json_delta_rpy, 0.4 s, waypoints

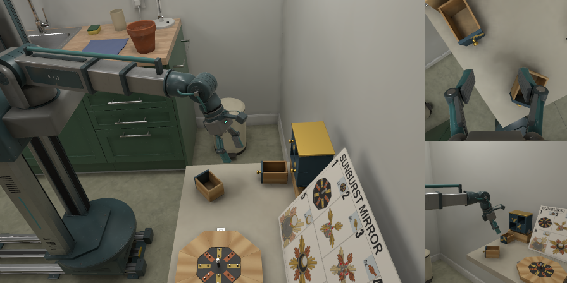R 767 -264 948, 32 -19 -93, -51 -86 0, 66. Camera 788 -1045 1619, -8 78 -62, 100 3 -9

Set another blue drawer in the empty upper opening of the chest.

{"arm": {"position": {"x": -110.6, "y": 4.0, "z": -38.3}, "rotation": {"roll": -0.4, "pitch": -0.1, "yaw": -22.6}, "grip": 0.80}}
